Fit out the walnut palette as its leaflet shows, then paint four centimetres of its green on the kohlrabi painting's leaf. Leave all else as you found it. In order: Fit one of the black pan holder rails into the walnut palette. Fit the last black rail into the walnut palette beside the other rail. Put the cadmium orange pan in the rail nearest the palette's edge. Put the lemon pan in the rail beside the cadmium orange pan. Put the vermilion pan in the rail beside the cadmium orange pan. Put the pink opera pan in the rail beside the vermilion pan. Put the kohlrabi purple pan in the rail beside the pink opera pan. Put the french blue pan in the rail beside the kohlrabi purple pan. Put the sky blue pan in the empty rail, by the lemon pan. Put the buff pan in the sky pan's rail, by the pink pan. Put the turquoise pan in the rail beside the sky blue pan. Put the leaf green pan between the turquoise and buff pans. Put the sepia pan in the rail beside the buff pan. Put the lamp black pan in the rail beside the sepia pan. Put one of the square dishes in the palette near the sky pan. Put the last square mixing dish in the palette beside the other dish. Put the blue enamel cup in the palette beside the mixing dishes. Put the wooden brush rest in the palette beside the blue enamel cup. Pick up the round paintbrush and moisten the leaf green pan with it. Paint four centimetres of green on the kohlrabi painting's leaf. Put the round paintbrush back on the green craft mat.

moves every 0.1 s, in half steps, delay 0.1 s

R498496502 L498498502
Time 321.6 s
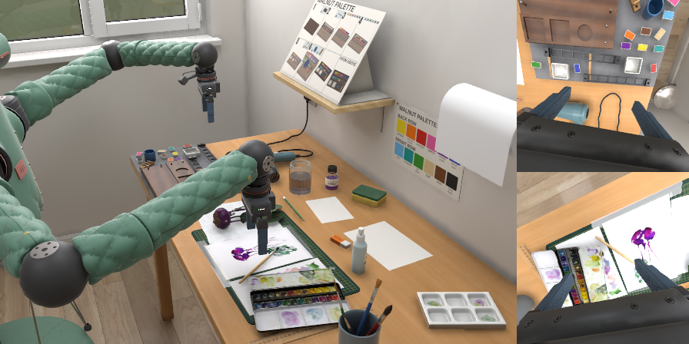C526 R495687537500600500477500597109e403647451 L453668713500600500477500597110e354630790

B500496500
B500486500
B500474500
B500463500
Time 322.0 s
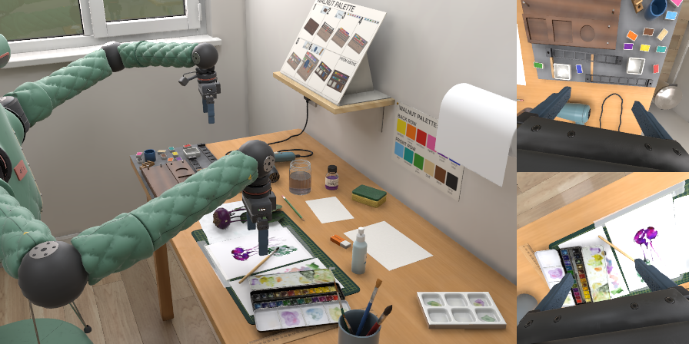C526 R496686534500600499477500597109e404647448 L454669710500600500477500597110e355630787

B500454500
B500449500
B500448500
B500450500
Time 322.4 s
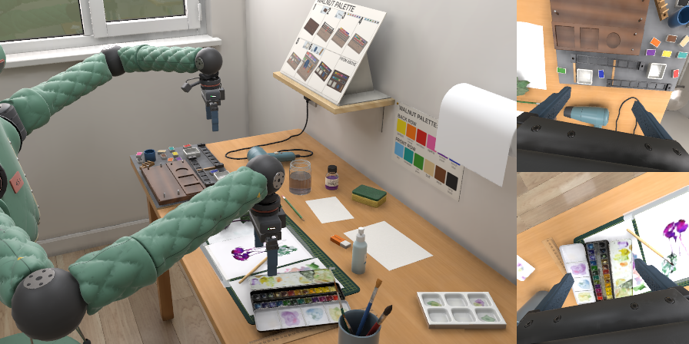C526 R501687513500600500477500597109e408647430 L459668689500600500477500597110e359630769

B500456500
B500467500
B500478500
hold
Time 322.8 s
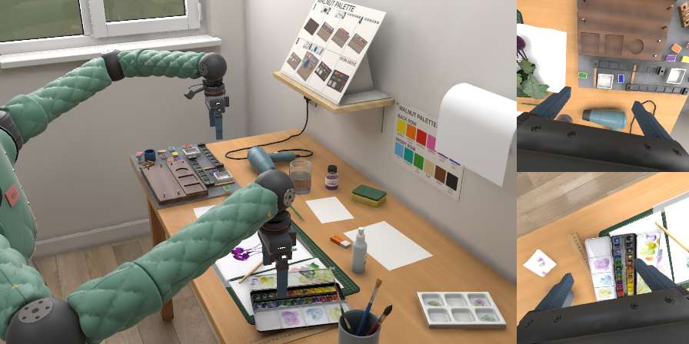C526 R505687496500600500477500597109e413647412 L463668673500600501477499597110e363630751

hold
hold
hold
hold
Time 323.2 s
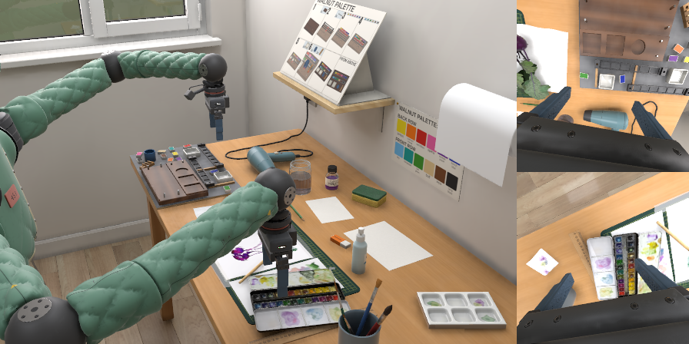C526 R505686496500600500477500597109e414647410 L463669673500600500476500597110e363630749

hold
hold
hold
R481486479 L484498512500516500460
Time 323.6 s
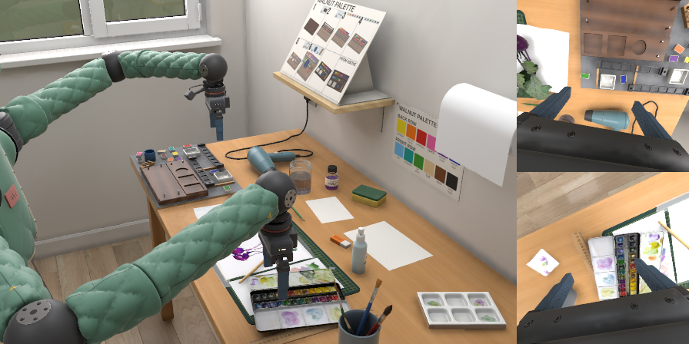C526 R505687495500600500477500597109e413647410 L463668672500600500477500597110e364630749

R465478450 L471498522500532500460
R452470430 L464496525500538500460
R446466425 L466496527500538500460
R445466421 L468500528500538500460
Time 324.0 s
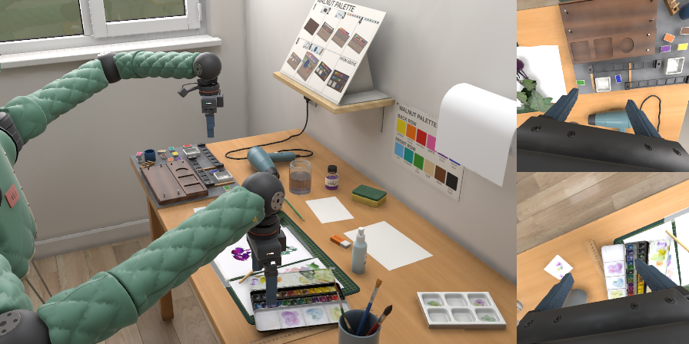C526 R498682484500600500477500597109e405647403 L458668676500600500499500600074e359631752

R445468419 L470504526500538500460e476510513
R445466421 L472506522500538500460e478508511
R447466419 L472508522500538500471
R453470435 L475508521500538500500
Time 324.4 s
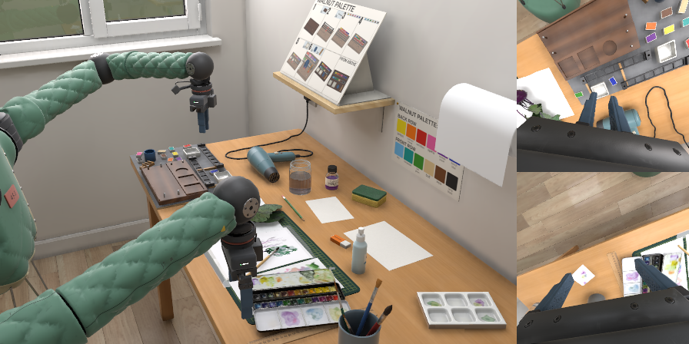C526 R486676466500600500477500597109e388648393 L452670682500600500528499596013e352633755

R463476450 L477514521498538502500
R480486473 L479518519500538502500
R493494493 L479520517500538500500
L482522515500538500500
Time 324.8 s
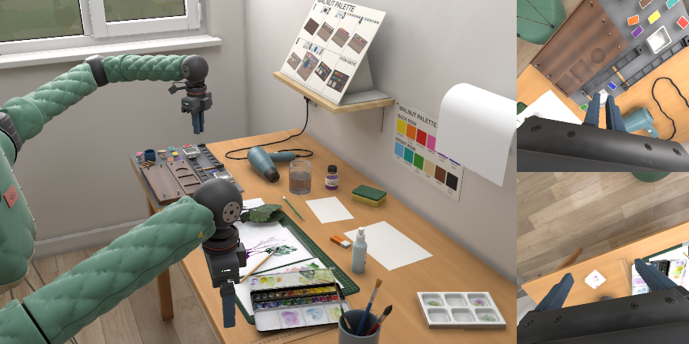C526 R480672457500600500476500597109e378649389 L447673686500600500555500584011e346637758

L482524514500536500500e487510506
L482528512500538500500
L484530512500538500500
L488532510498536500500
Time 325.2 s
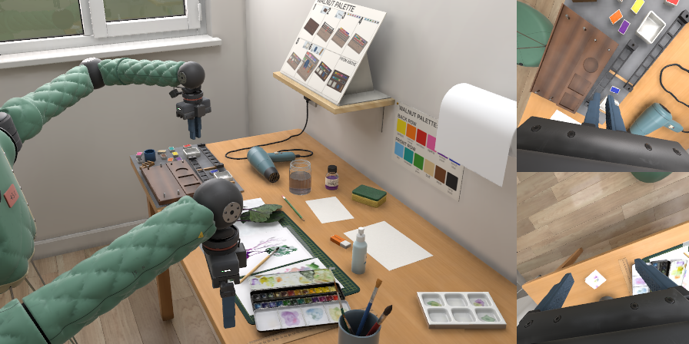C526 R479672457500600500477500597109e378649389 L443679688500600500577500564011e341640760

L491534509498538500500
L489536508500538500500
L489534506500534500500
L493524503500520500500
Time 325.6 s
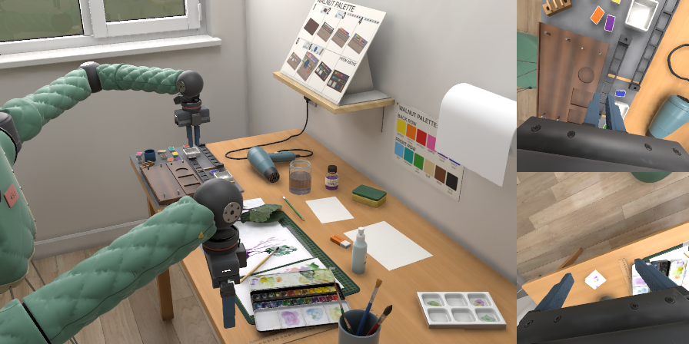C526 R480672457500600500477500597109e378649389 L442688690499600500592501540011e338644761

L498510502
L498504502
L498502502
Le508496497
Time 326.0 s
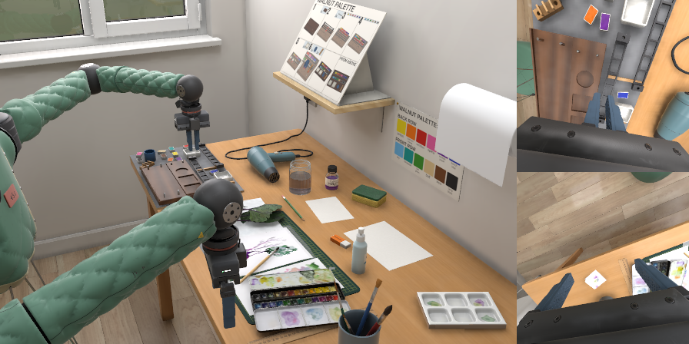C526 R480672457500600500477500597109e378649389 L441690690499600500594501535011e338645762

hold
hold
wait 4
L496496501
R496492501
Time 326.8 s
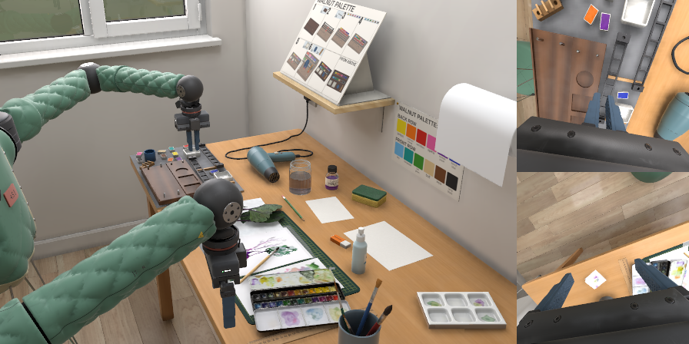C526 R480672457500600500477500597109e378648389 L441690690499600500594501535011e338645762

L496496499
hold
hold
L510512512
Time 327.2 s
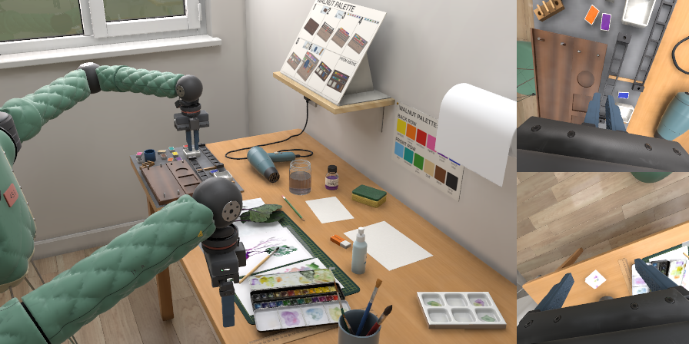C526 R479672457500600500477500597109e378648389 L441690690499600500594501535011e338644762

L521530523
L525550526500500498500
L523560524
L514556516
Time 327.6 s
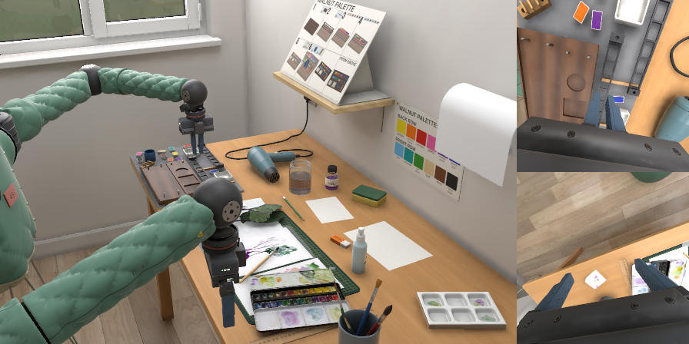C526 R479672457500600500477500597109e378648389 L445697694500600500594500535011e339647762

R496496499e509500505 L505544507e510512497
L500526502
L498510502
L498504502
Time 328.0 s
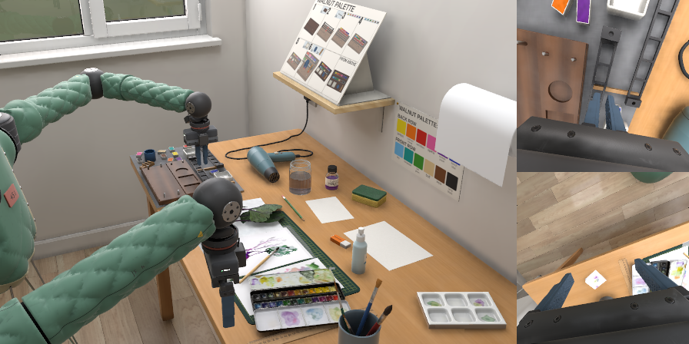C526 R479672457500600500477500597109e378648389 L447707696500600500594500535011e339650762

L498502502
hold
hold
hold
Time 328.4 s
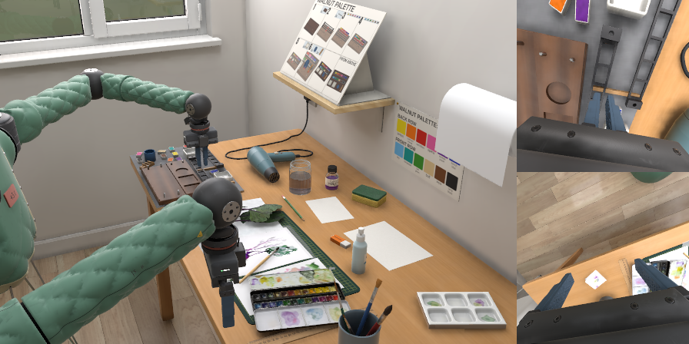C526 R479672457500600500477500597109e378648389 L447708696500600500594500535011e339650762

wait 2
L498510502
L500520502
L500518502
L500510500
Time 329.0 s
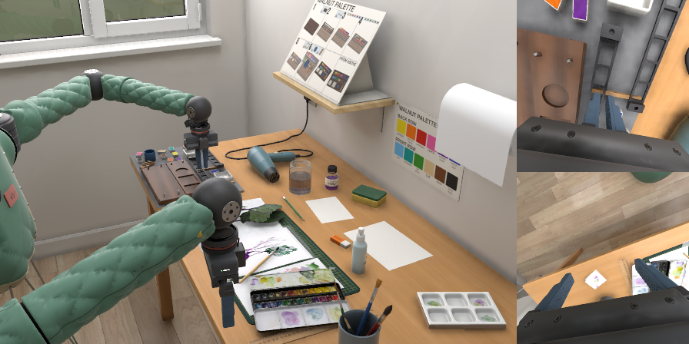C526 R479672457500600500477500597109e378648389 L447711696500600500594500535011e339651762

L498504500
hold
hold
hold
L498498502500502500488
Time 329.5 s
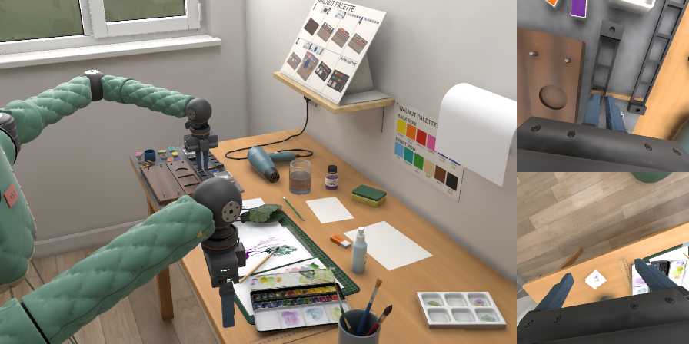C526 R479672457500600500477500597109e378648389 L447712696500600500594500535011e339652761

hold
hold
hold
L498484502
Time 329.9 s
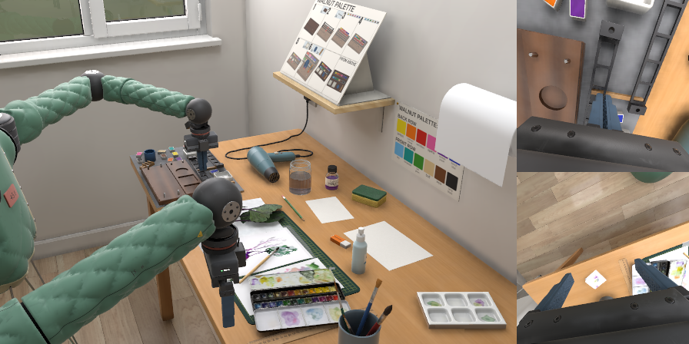C526 R479672457500600500477500597109e378648389 L447712696500600500594500534003e339652761

L498462502
L490444497
L480438487500498500500e502478498
L458450472e494482501
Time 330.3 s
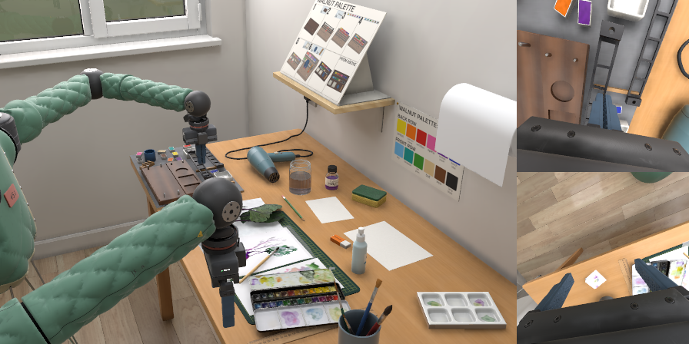C526 R479672457500600500477500597109e378648389 L446704695500600500594500534003e339650762

L432476454498498500500e477494507
L413494443498498500500
L409500442500498502500
L412496441500498502500
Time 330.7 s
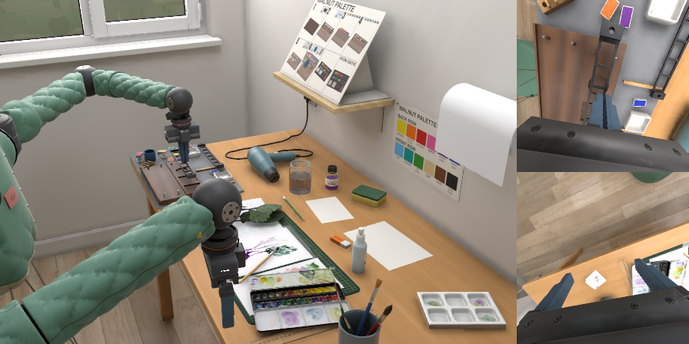C526 R479672457500600500477500597109e378649389 L431699684501600500593499536003e333648763

L412498441e483496504
L425506449498498502500
L447520464
L468524481
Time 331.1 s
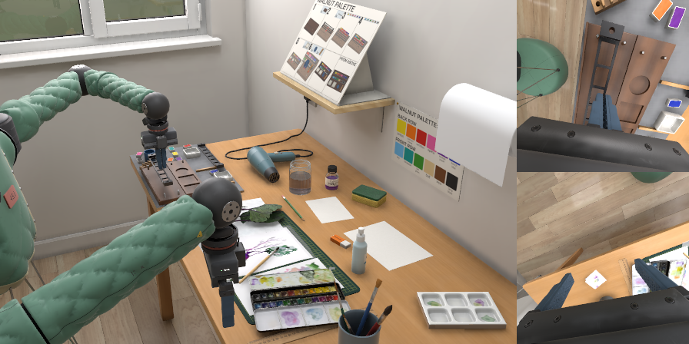C526 R479672457500600500477500597109e378649389 L414700673500600500593500537003e328647764

L487516494500498500500
L496508499
hold
L498500502
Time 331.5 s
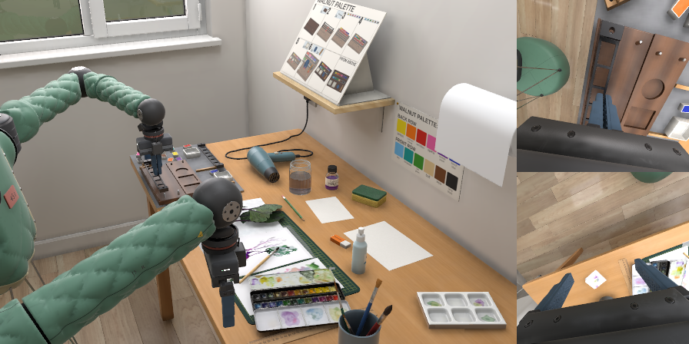C526 R479672457500600500477500597109e378649389 L412704671500600500592500538003e327649765

hold
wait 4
L498500500
L500504502
L500504502
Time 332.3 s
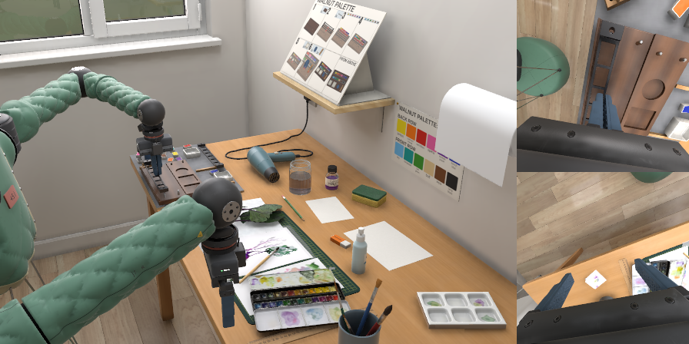C526 R479672457500600500477500597109e378649389 L412704671500600500592500538003e327649765

L498504502
L498504502
L498504502
L498504502
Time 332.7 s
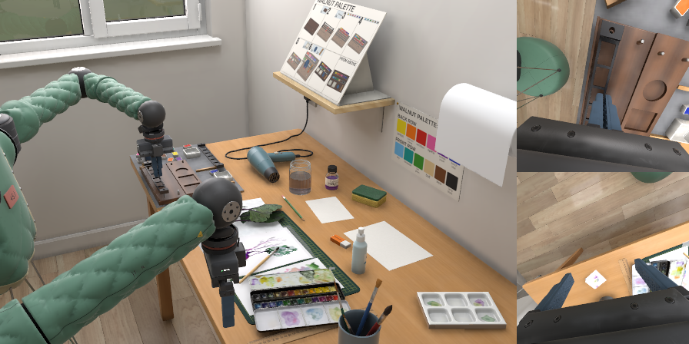C526 R479672457500600500477500597109e378649389 L412705671500600500592500538003e327650765

L498504500
hold
L498498502
hold
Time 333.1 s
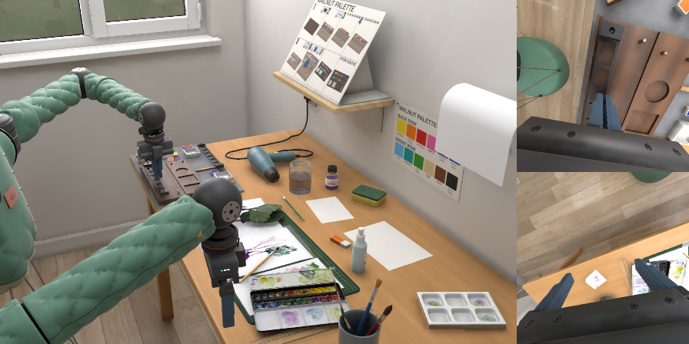C526 R479672457500600500477500597109e378649389 L412707671500600500592500538003e327650765

hold
L498504502
L498510502
L498512502
L498512502
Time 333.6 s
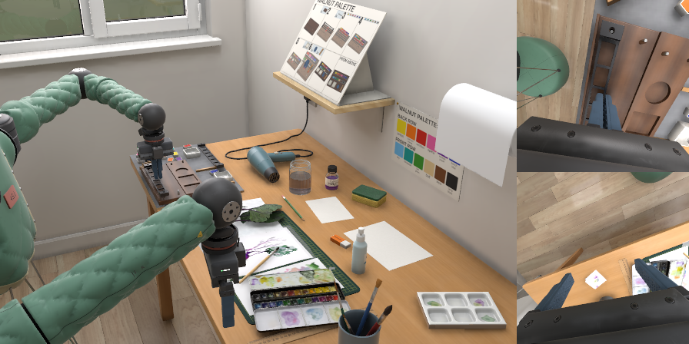C526 R479672457500600500477500597109e378649389 L412708671500600500592500538003e327651765

hold
hold
L498500502500500500510
L498500502500500500509
hold
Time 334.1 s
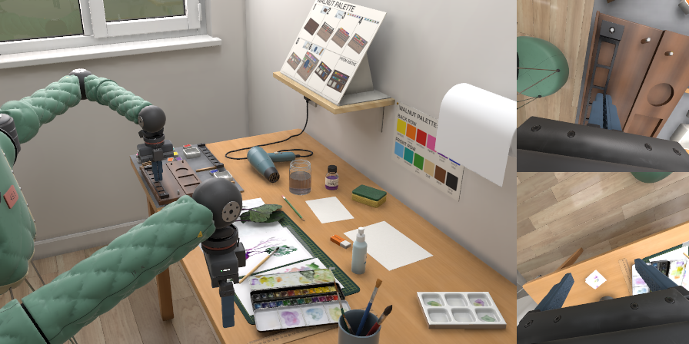C526 R479672457500600500477500597109e378649389 L412710671500600500592500538003e327651765

hold
L498494500
L500474502
L503452508
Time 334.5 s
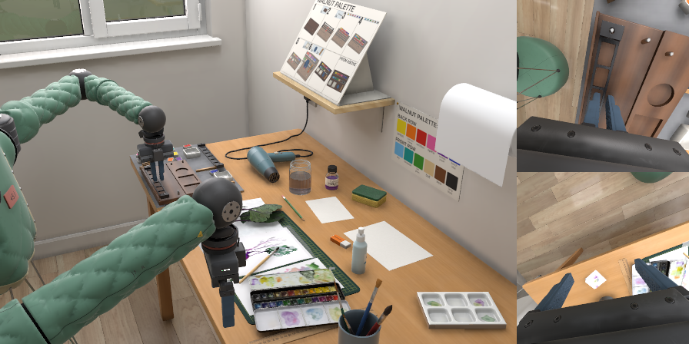C526 R479672457500600500477500597109e378649389 L412709671500600500592500538012e327651765

L519456537
L539474568498502500500e481488503
Re508496503 L548488584e483496504
L549494590e485504504
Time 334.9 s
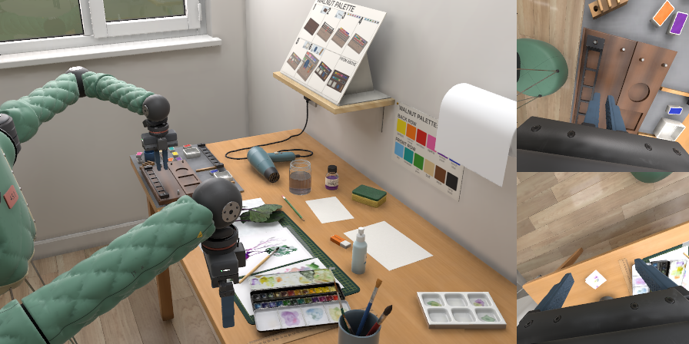C526 R479672457500600500477500597109e378649389 L417702679500600499593500538012e324649765

L549498590498500498500e492504501
L551500590e498504500
L550498586500502498500
L550498588
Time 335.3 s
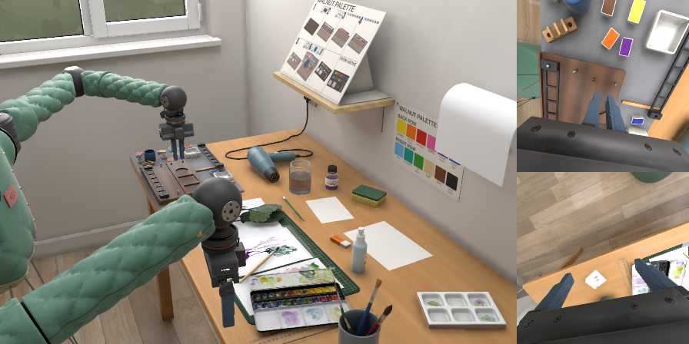C526 R479672457500600500477500597109e378649389 L428701698500600498593500537012e321649766

L550498588
L551498590498500498500
L550500588
L547506582e529498494
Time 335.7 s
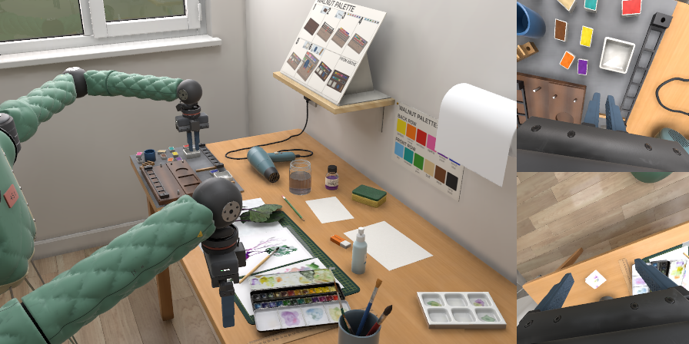C526 R479672457500600500477500597109e378649389 L440701718501600497593500536012e322650766

L531524553
L515536524500500498500
L501532506
L498514502
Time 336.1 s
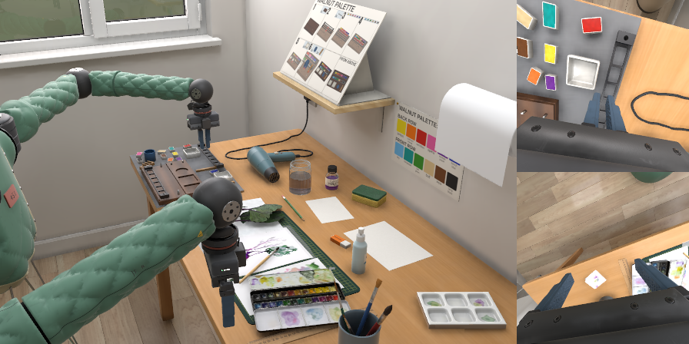C526 R479672457500600500477500597109e378649389 L447706730501600496593500536012e324651765

L498504500
hold
L498500500
hold
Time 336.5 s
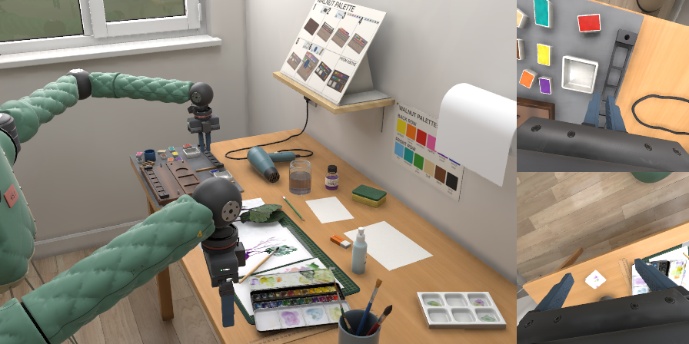C526 R479672457500600500477500597109e378649389 L447709730502600497593500536012e324651765

hold
hold
hold
L498508500
L498518500
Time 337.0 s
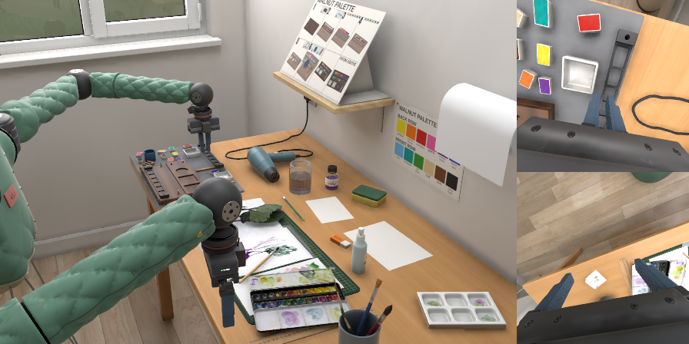C526 R479672457500600500477500597109e378649389 L447709730502600497593500536012e324652765

L498518502
L498512502
hold
L498500500
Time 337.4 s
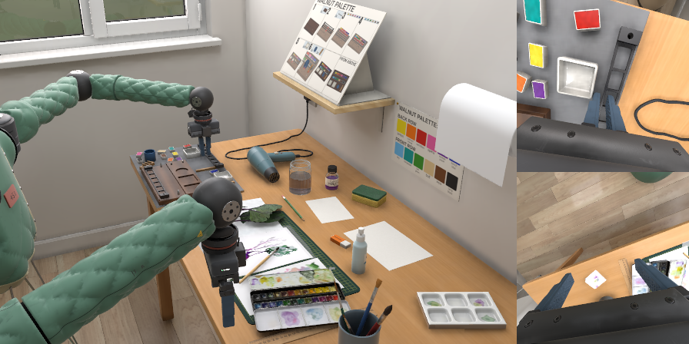C526 R479672457500600500477500597109e378649389 L447713730501600497593500536012e324653765

hold
hold
hold
L498498500500500500488
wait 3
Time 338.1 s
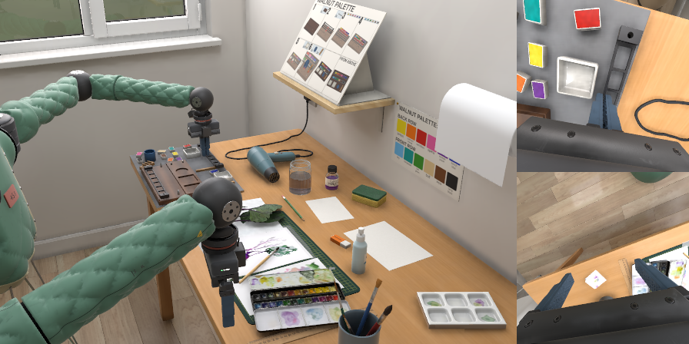C526 R479672457500600500477500597109e378649389 L447713730501600497593500536003e324653765

L498494502
L498474502
L498452500
L495436493
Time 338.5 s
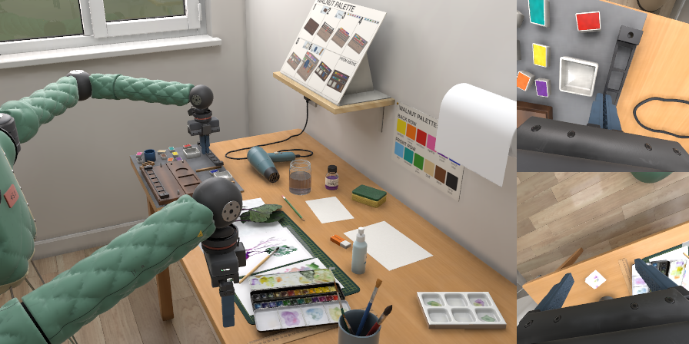C526 R479672457500600500477500597109e378649389 L447710730502600497593500536003e324652765

Re512500504 L489434480e508480497
L473458452e504484499
L457482423502500500500e500496500
L449496408502500502500e504500499
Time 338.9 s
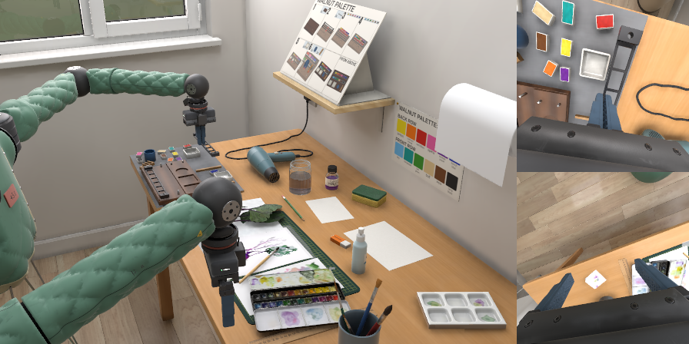C526 R479672457500600500477500597109e378649389 L443699722502600497593500537003e323649765

L451498408e510498497
L451498408500500502500
L449496406
L449500406500500500500
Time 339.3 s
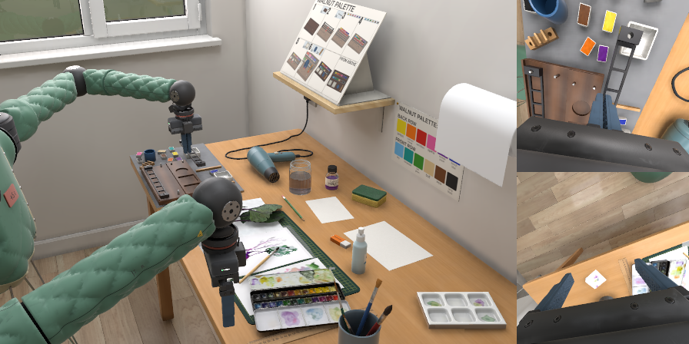C526 R479672457500600500477500597109e378649389 L432699702501600499593500537003e322648766

L449498408500498500500
L449498406e531494492
L450502412500500502500
L461512434502500502500
